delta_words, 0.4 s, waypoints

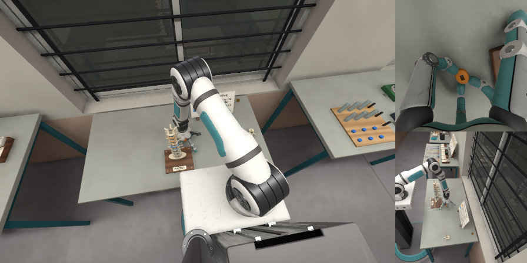R -87 982 472, 0 100 1, -91 0 -42, 28, tips 0 -22 132, 108 -35 133, 13 18 132, -13 18 132, -107 -35 134. Base. Camera 981, 0 88 48, 100 0 0

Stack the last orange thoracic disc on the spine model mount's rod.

R up 37 tipaway 0 close 15t500504498i493502506m498497499r502497499l505502504
